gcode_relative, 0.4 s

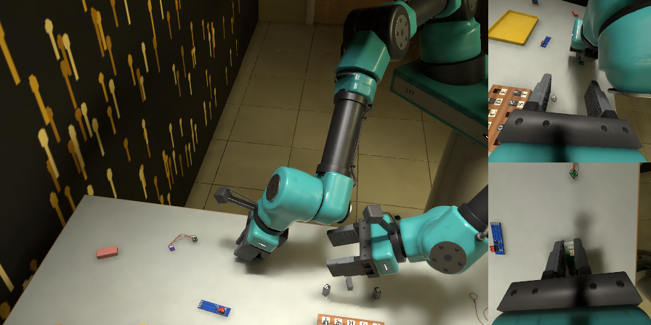R 843 35 24, 35 -31 -89, -66 -75 0, 17. L 742 184 96, 68 -61 -41, -67 -74 0, 58. Camera 1161 559 793, -39 -64 -66, -84 55 -3

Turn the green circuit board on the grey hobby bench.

T1 G91 G1 X-0.1 Y0.0 Z-4.1 A0.2 B-0.5 C0.0 S0.0
